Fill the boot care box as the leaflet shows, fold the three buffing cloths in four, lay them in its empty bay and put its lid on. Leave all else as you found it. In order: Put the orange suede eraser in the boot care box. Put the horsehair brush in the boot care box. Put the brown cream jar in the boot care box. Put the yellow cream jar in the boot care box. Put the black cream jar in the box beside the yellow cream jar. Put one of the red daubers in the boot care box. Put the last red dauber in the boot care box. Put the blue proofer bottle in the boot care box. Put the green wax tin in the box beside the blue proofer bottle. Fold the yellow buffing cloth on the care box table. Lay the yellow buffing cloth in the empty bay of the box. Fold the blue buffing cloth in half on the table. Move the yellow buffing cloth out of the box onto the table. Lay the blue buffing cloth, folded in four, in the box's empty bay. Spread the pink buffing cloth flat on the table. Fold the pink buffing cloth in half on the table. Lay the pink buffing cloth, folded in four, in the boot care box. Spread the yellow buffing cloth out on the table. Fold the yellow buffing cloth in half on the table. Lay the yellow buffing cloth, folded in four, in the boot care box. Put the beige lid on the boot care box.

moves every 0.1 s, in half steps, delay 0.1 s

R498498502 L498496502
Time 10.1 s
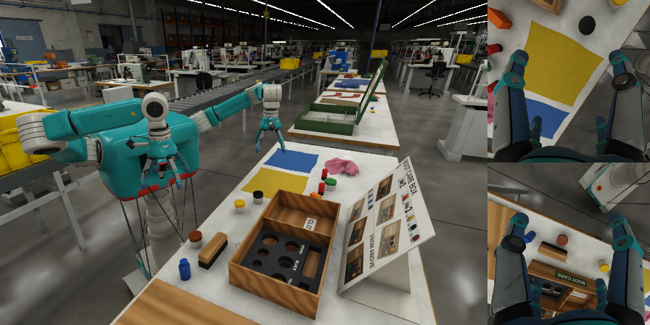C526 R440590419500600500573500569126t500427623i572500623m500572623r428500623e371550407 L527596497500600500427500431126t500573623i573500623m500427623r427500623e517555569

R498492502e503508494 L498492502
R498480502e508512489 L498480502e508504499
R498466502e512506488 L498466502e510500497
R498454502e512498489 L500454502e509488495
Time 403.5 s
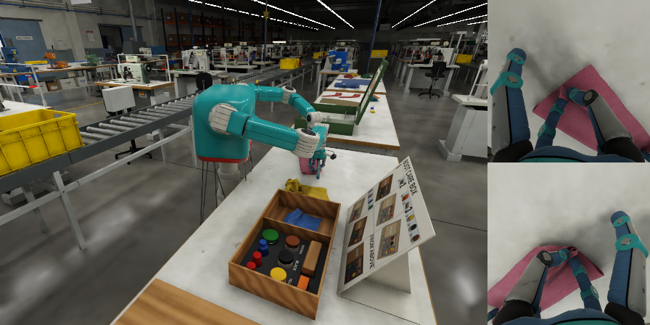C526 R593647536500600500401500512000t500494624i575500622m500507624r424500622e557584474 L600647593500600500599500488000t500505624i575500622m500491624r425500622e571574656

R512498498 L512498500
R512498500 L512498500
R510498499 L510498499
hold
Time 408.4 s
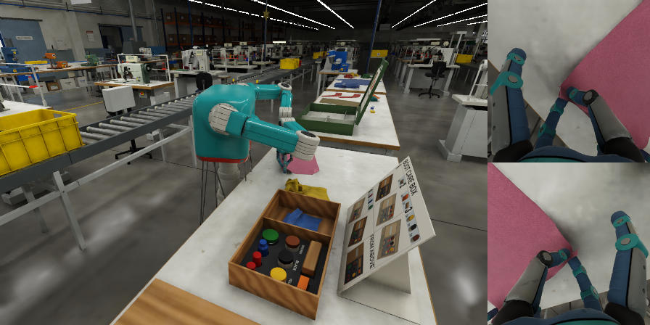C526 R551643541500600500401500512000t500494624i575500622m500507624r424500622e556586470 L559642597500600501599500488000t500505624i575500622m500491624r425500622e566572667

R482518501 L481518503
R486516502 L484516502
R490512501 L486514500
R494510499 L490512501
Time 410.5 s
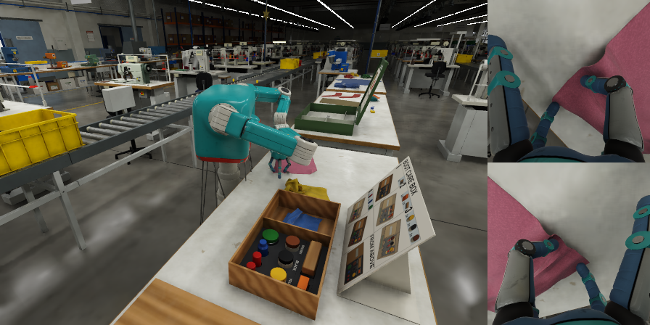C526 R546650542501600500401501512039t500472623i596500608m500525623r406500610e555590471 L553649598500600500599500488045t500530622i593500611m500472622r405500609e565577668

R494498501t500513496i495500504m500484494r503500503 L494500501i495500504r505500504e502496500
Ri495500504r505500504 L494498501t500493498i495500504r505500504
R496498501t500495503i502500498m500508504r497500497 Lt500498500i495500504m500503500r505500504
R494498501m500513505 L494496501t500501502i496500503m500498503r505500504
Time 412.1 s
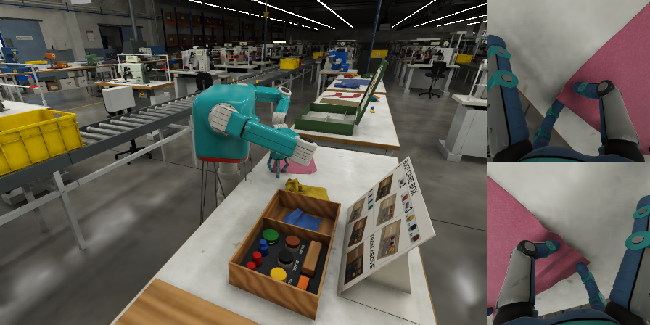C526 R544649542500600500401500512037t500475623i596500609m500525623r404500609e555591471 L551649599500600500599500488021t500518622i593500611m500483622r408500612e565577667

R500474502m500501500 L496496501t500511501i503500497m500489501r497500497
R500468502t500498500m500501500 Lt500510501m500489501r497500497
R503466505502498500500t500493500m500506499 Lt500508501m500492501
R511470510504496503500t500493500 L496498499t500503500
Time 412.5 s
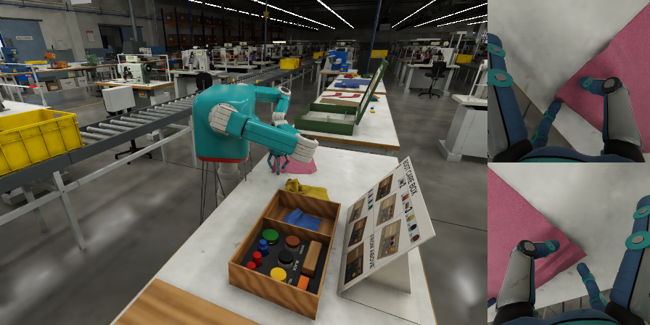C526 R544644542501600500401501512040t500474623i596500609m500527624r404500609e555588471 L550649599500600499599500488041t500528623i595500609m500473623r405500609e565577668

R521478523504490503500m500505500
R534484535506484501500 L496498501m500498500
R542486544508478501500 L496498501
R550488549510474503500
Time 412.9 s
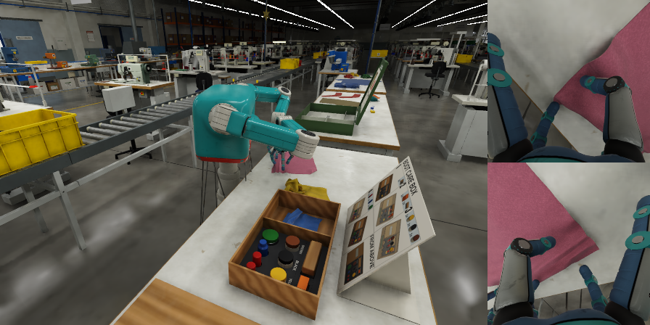C526 R552640549498600505400498500051t500467623i596500609m500532623r404500609e557584475 L550649599500600500599500488045t500529623i596500608m500471623r404500608e565577668

R553488554510474503500 L496498499
R553490554510474501500 L496498501t500499500m500502500
R551488554512474502500 L496498501t500495499i498500502m500509498r501500501
R551488554512474502500 L496498499t500490497i495500504m500515495r503500503
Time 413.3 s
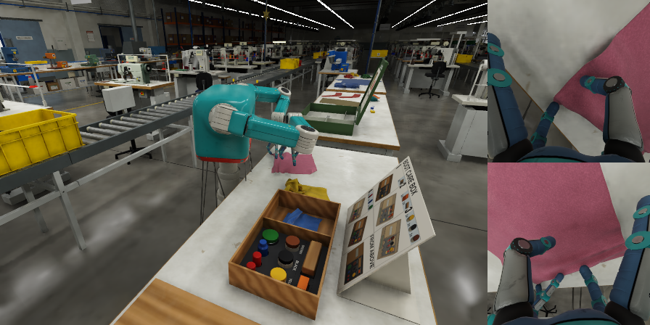C526 R564638561494599512402497480051t500467623i596500609m500532623r404500609e559583483 L549649599500600500599500488042t500528623i596500609m500473623r404500608e565578668

R551496541512474502500 Lt500491497m500514495r505500504
R551502527514472502500 Lt500504502i502500499m500493502r499500499
R543506510514474500500 Lt500508503
R534508501512478500500
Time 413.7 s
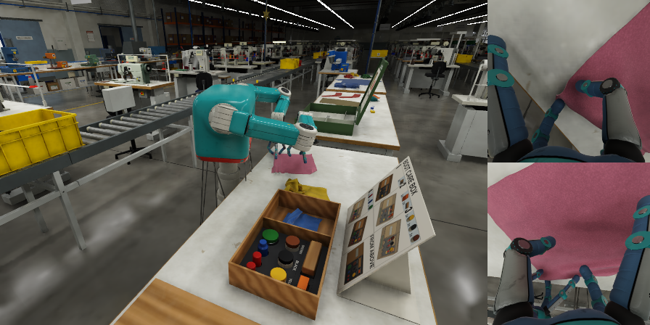C526 R573638568490598518407498463051t500467623i596500609m500532623r404500609e559583488 L549649599500600500599500488031t500524622i594500610m500479621r406500610e565578668

R525506495508484499500
R515504496506490501500 Lt500502500r499500500
R506502499 L498498502
hold
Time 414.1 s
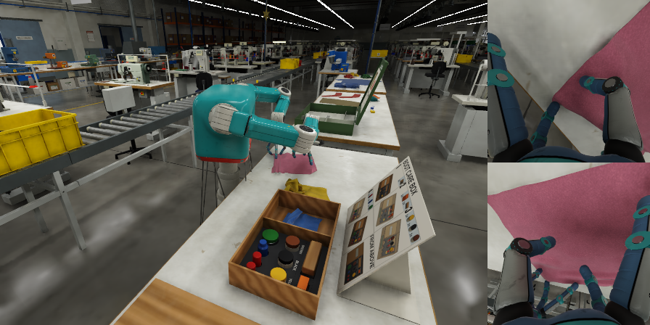C526 R578640567487596523412500453051t500467623i596500609m500532623r404500609e558585488 L549649599500600500599500488044t500529623i596500609m500471623r403500608e565578668

R498498500500500498500
hold
Lm500498500
R496498501 L500498500500500498500
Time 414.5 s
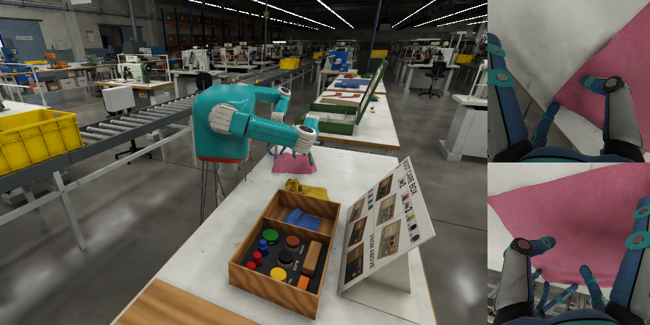C526 R578640567488596523412500453051t500467623i596500609m500532623r404500609e558585488 L549649599500600500599500488045t500529623i596500609m500471623r404500608e565578668

R492502501
R484506502 L498500500m500499501
R480508501
R478510501
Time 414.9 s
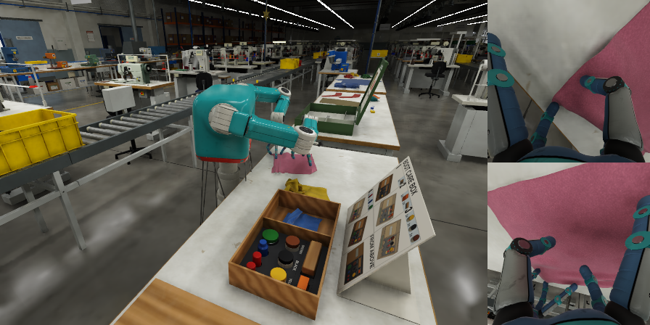C526 R576641567488596523412500453051t500467623i596500609m500532623r404500609e558586487 L549649599500600500599500488046t500529623i596500609m500471623r404500608e565578668

R480510501
R484510500
R488510498
R494508497498498500500
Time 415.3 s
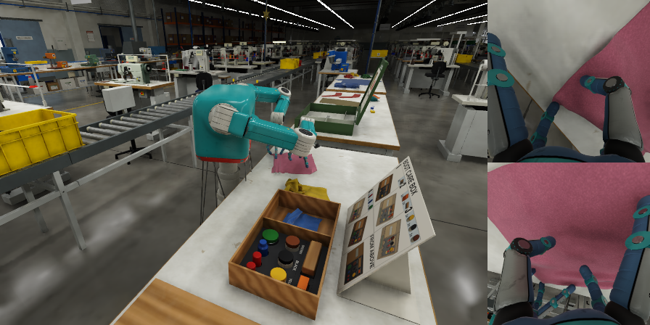C526 R572644567488596523412500453051t500467623i596500609m500532623r404500609e557589486 L549649599500600500599500488045t500530623i596500609m500471623r404500608e565578668

R503508494
R507506493
R508504489
R508500489
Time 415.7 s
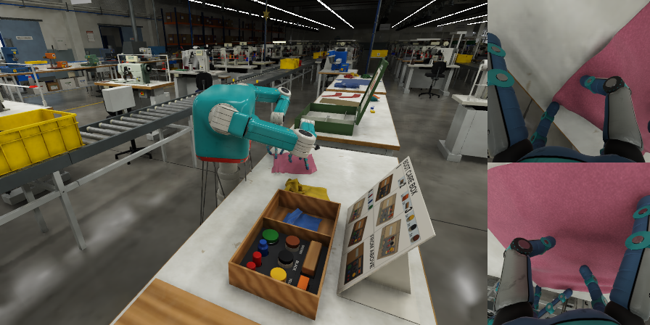C526 R573646566488597522412500453051t500467623i596500609m500532623r404500609e557589486 L549649599500600500599500488045t500530623i596500609m500471623r404500608e565578668

R508498489 Lm500498501
R508498487
R508498487
R510498489
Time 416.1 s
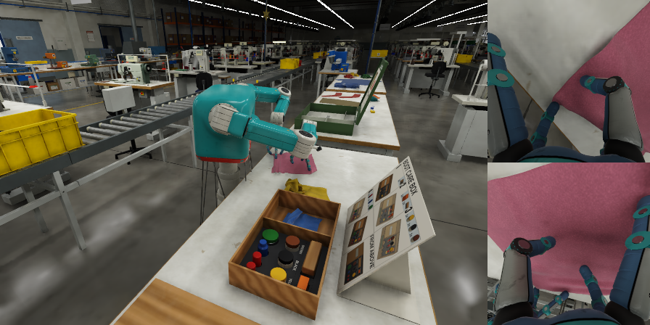C526 R575646563488597522412500453051t500467623i596500609m500532623r404500609e557589484 L549649599500600500599500488045t500530623i596500609m500471623r404500608e565578668

R510498489
R508498489
R506498489
R505498491
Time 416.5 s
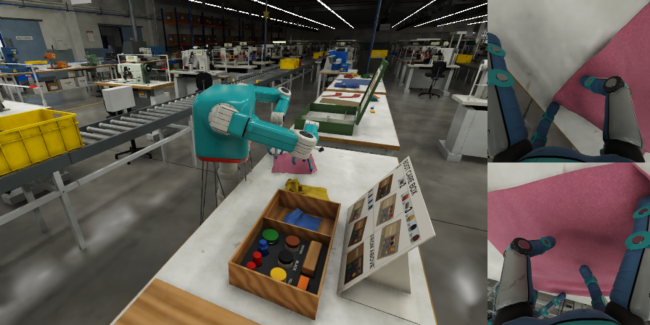C526 R577646561488597522412500453051t500467623i596500609m500532623r404500609e557589482 L549649599500600500599500488045t500530623i596500609m500471623r404500608e565578668

R505500491
R507500491
R507498491
R505498493
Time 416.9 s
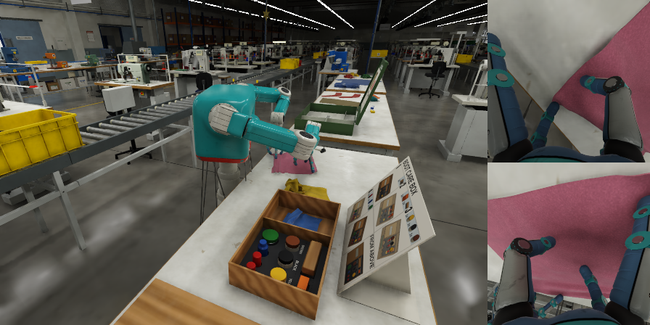C526 R579647559488597522412500453051t500467623i596500609m500532623r404500609e557589481 L549649599500600500599500488045t500530623i596500609m500471623r404500608e565578668

R505498491
R508498489
R508498489
R507498491
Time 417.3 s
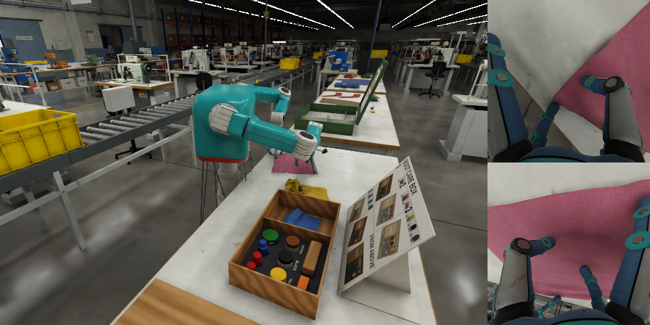C526 R581647556488597522412500453051t500467623i596500609m500532623r404500609e557589479 L549649599500600500599500488045t500530623i596500609m500471623r404500608e565578668

R507496491
R508496489
R508496489
R505494491
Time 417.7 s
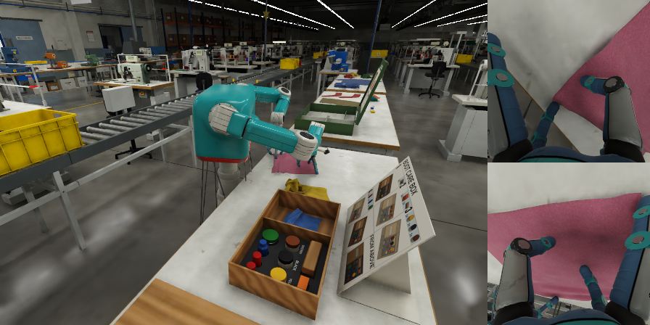C526 R582647554488597522412500453051t500467623i596500609m500532623r404500609e556589478 L549649599500600500599500488045t500530623i596500609m500471623r404500608e565578668

R505492491
R507486491
R508482489 Lm500497501
R505482491
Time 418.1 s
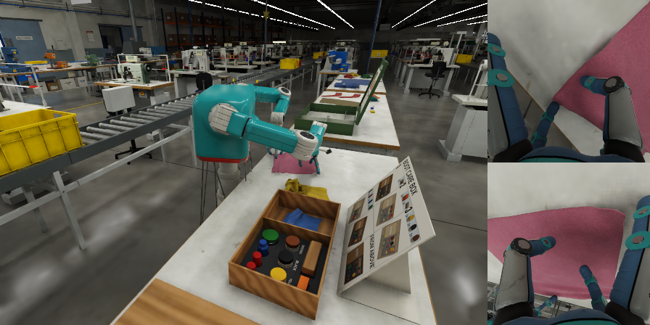C526 R584644552488597523412500453051t500467623i596500609m500532623r404500609e557587477 L549649599500600500599500488045t500530623i596500609m500471623r404500608e565578668

R503486494
R503492496
R500496498
hold
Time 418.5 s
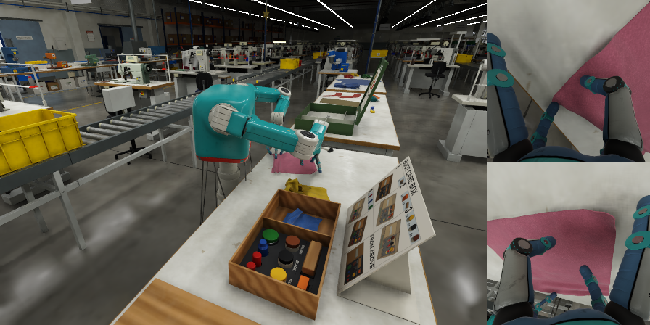C526 R585643551488597522412500453051t500467623i596500609m500532623r404500609e557587476 L549649599500600500599500488045t500530623i596500609m500471623r404500608e565578668

hold
R498494500500504500500t500499500m500502500 L498494500
R496488497498508500500t500498500 L498486500
R495482495494512499500 L498478500502498500500m500499500
R493478493490516499500t500499500 L500472500m500502499
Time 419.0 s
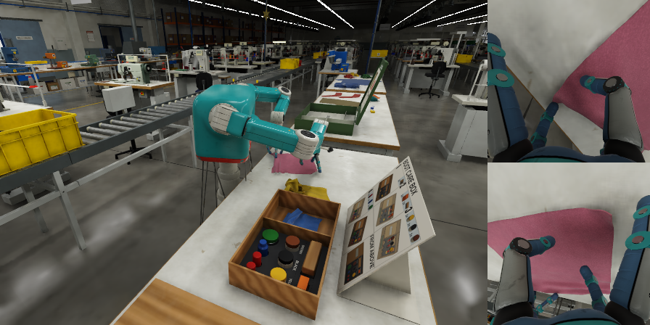C526 R585641550489597521409499458054t500466623i596500609m500534623r404500609e557585475 L549646599500600500599500488048t500530623i596500609m500468624r404500608e565576668

R487476490488520498500 L502470500
R482476487488524498500 L508470499t500505500m500497499
R472482486488528498500 L518474499m500496500
R464490483488528496500 L529480496
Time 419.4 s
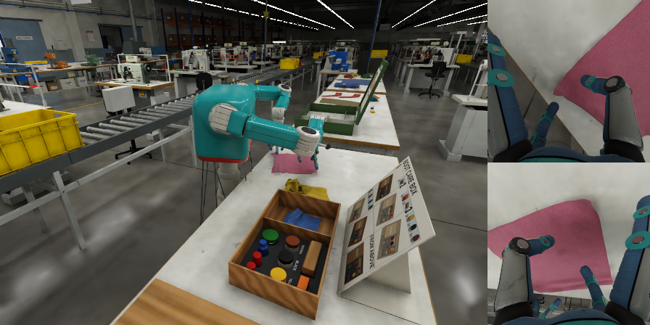C526 R581637548494599514403497475055t500466623i596500609m500534623r404500609e557582473 L551641599500600501599500489052t500533623i596500609m500468623r404500608e565572668

R458494484488528496500 L541484496
R456496484488530496500 L551486495e502480498
R458496484490528499500e500490488 L555488494e503480496
R458496484490526499500 L555488494
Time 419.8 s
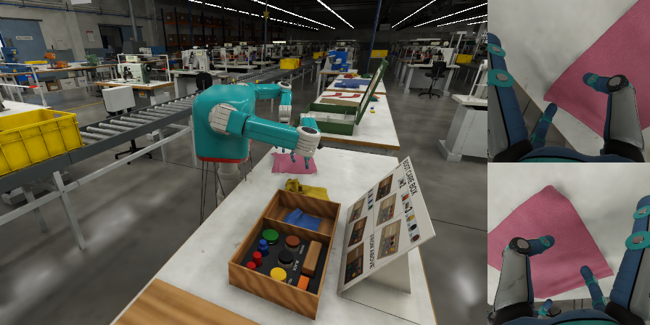C526 R572636544498600507400499496055t500466623i596500609m500534623r404500609e557581470 L562638597500600501599500489055t500534623i596500609m500466623r404500608e566568668

R464496485490524499500 L547488494
R469498488492520499500 L537490497
R479498493494514499500 L527494498
R486498496496508499500 L516496498
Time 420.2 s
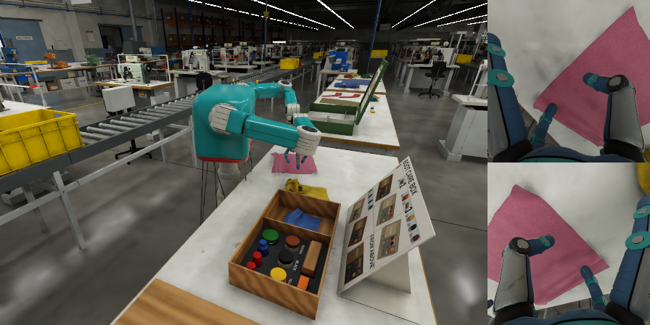C526 R566636541500600501401500511055t500466623i596500609m500534623r404500609e557580469 L571637596500600501599500489055t500534623i596500609m500466623r404500608e566567667

R492496499 L506496499
hold
hold
hold
R498506500 L498506502
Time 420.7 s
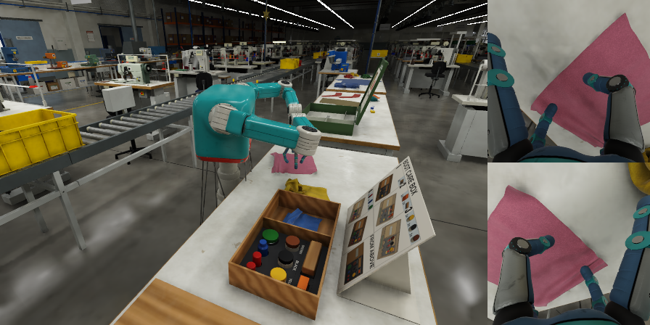C526 R565636541500600500401500512055t500466623i596500609m500534623r404500609e557580469 L572636596500600501599500489055t500534623i596500609m500466623r404500608e567567667

R498516500 L497514504
R498524500 L497520504
R498528498 L499524504
R498530498 L497528504
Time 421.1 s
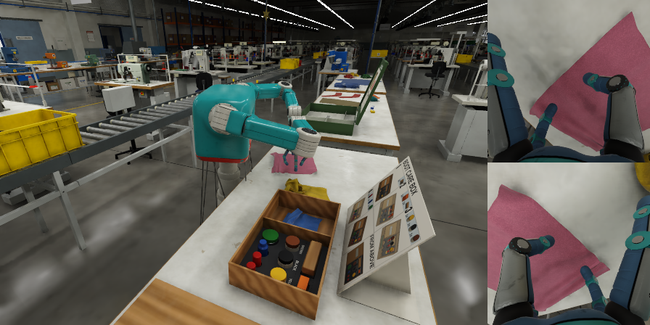C526 R565641541500600500401500512055t500466623i596500609m500534623r404500609e556583469 L572641597500600500599500489055t500534623i596500609m500466623r404500608e566569667

R498530498 L497528504500502500500
R498524500 L498522502
R498518500 L498516502
R498512498 L498510502
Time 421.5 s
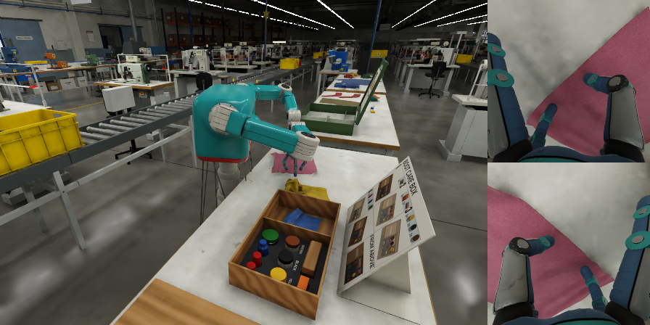C526 R565647540500600500401500512055t500466623i596500609m500534623r404500609e555586469 L572647597500600500599500488055t500534623i596500609m500466623r404500608e566573667

R498508500 L500508500
R498508500 L498508500
R498508500 L498506502
hold
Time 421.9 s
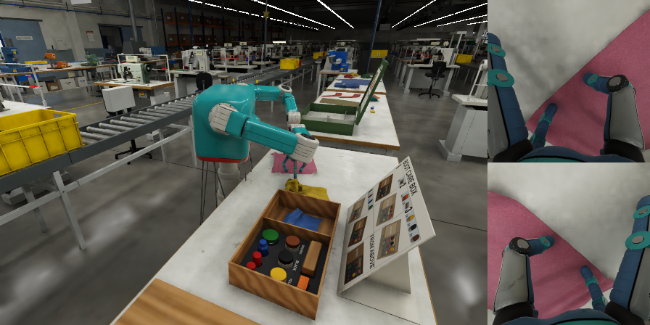C526 R565649540500600500401500512055t500466623i596500609m500534623r404500609e555587469 L571649597500600500599500488055t500534623i596500609m500466623r404500608e566574667

hold
L500500500
Rt500504500m500496500 Lt500496500m500504500
Rt500505500m500495500 Lt500495500m500505500
Rt500505500
R500500500t500505500m500495500 Lt500495500m500505500
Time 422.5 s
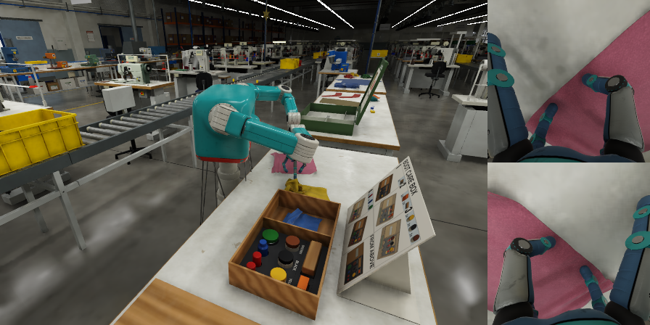C526 R565649540500600500401500512050t500468623i596500609m500532623r404500609e555587469 L572649597500600500599500488050t500532623i596500609m500468623r404500608e566574667

Rt500505500m500495500 Lt500495500m500504500
Rt500505500 Lt500495500m500504500
Rt500505500m500496500 Lt500495500m500504500
Rt500505500m500496500 Lt500495500m500504500
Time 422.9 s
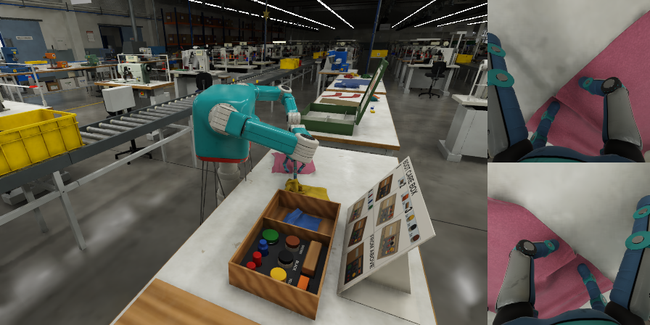C526 R565650540500600500401500512038t500475623i596500609m500527623r404500609e555587469 L572649597500600500599500488039t500525623i596500609m500473623r404500608e566574667

Rt500505500m500496500 Lt500495500m500504500
Rt500505500m500496500 Lt500495500m500504500
Rt500505500m500496500 Lt500495500m500504500
Rt500505500m500496500 Lt500495500m500504500
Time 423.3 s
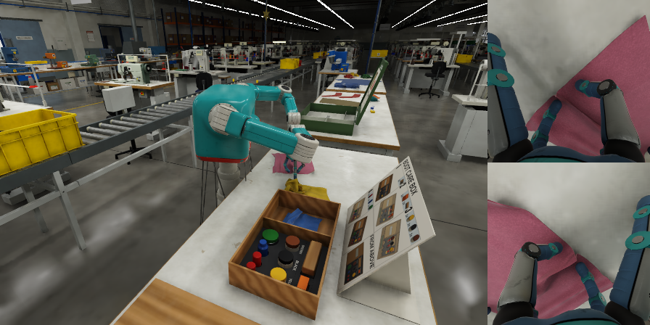C526 R565650540500600500401500512028t500481623i596500609m500522623r404500609e555587469 L572649597500600500599500488029t500520623i596500609m500477623r404500608e566574667

Rt500504500m500496500 Lt500495500m500504500
Rt500504500m500496500 Lt500495500m500504500
Rt500504500m500496500 Lt500495500m500504500
Rt500504500m500496500 Lt500496500m500504500
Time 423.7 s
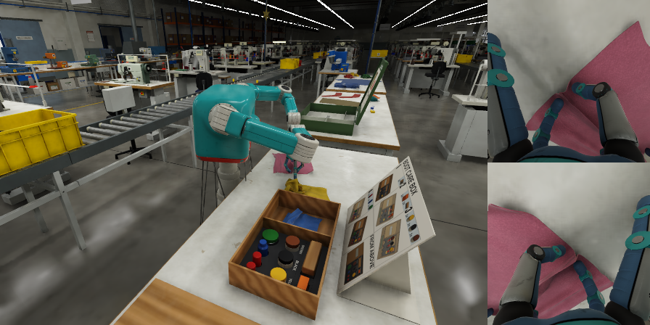C526 R565650540500600500401500512018t500486623i596500609m500518623r404500609e555587469 L572649597500600500599500488019t500513623i596500609m500481623r404500608e566574667

Rt500504500m500496500 Lt500496500m500504500
Rt500504500m500496500 Lt500496500m500504500
Rt500504500m500496500 Lt500496500m500504500
Rt500504500m500496500 Lt500496500m500504500
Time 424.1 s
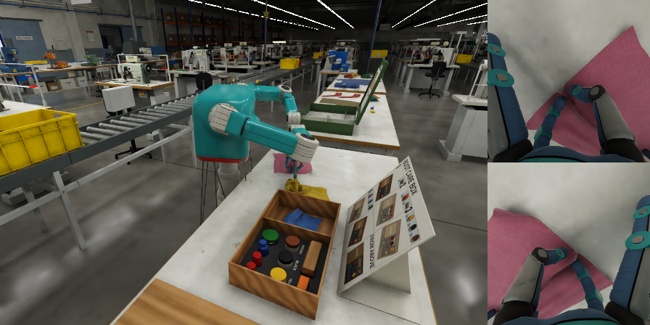C526 R565650540500600500401500512009t500491623i596500609m500514623r404500609e555587469 L572649597500600500599500488009t500508623i596500609m500486623r404500608e566574667

Rt500504501m500496501 Lt500496500m500504500
Rt500504501m500496501 Lt500496500m500504500
Rt500505500m500495500 Lt500495500m500505500
Rt500506499m500494499 Lt500495500m500505500
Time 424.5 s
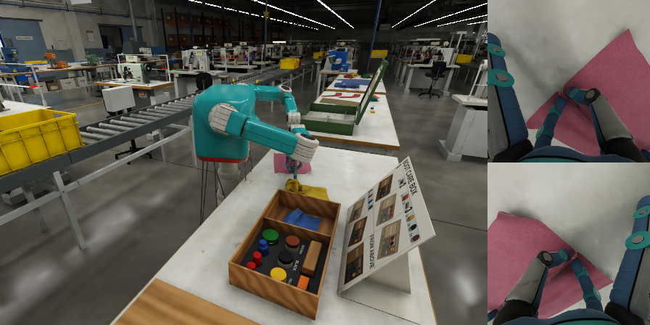C526 R565649540500600500401500512002t500495624i596500609m500511624r404500609e555587469 L572649597500600500599500488003t500505624i596500609m500489623r404500608e566574667

Rm500496499 Lt500494499m500506499
Rt500507496i499500501m500490495 Lt500494497i499500501m500508496r501500501
Rt500512493i496500504m500483491r503500503 Lt500489493i496500503m500516491r503500503
Rt500515490i495500504m500479487r506500505 Lt500485490i495500504m500521487r505500504
